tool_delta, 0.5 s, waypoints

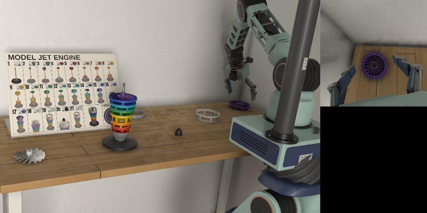R 453 469 1834, 34 86 37, 73 0 -68, 124. Base. Camera 1300, 3 30 95, 100 -10 0

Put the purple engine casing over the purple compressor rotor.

R480496537500500500500 B500500500
